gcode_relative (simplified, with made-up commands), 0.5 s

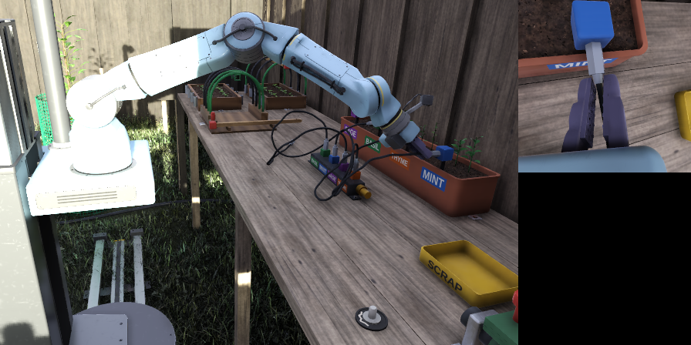R 801 -330 140, 69 -32 -65, 0 -90 44, 9. Base. Camera 158 -1092 448, 27 89 -37, 96 -28 3

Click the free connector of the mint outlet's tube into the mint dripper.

G91 G1 X0.0 Y-0.9 Z0.3 A0.0 B0.0 C0.0 S9.5
M100 (base) -0.1 0.0 -0.1
